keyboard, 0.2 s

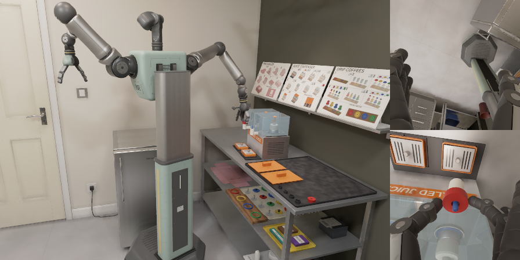R 388 498 2026, 13 99 -1, -34 6 94, 37, tips 0 -27 145, 23 89 140, 0 27 147, -23 78 145. L -744 164 1681, 0 100 0, 80 0 61, 126, tips 0 76 145, 23 -74 147, 0 -74 147, -23 -74 147. Base. Camera 728, 0 27 96, 100 -1 0

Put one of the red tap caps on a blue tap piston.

R> k1 q8 j1 z14 thumb 0 -9 0 index 0 5 -4 middle 0 7 0 ring 0 11 -6
